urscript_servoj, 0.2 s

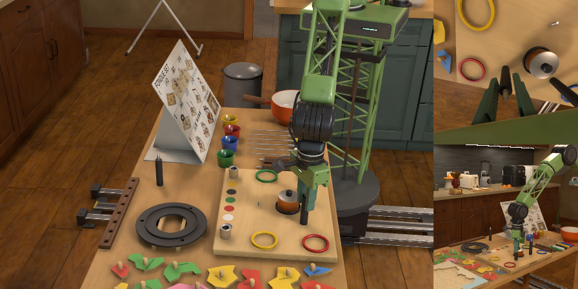R joints -11 70 68 0 42 51, 1046 200 77, -1 0 -100, -64 -77 0, 28. Torso joints 816. Base. Camera 2158 504 885, -78 -39 -49, -45 89 0
servoj([-0.2007, 1.2214, 1.1842, -0.0012, 0.7413, 0.8930])
rq_move(187)
set_torso([0.816])
set_base([0.000, 0.000, 0.0000])

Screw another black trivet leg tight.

servoj([-0.2012, 1.2218, 1.1832, -0.0036, 0.7416, 0.5504])
set_base([0.000, 0.000, -0.0003])
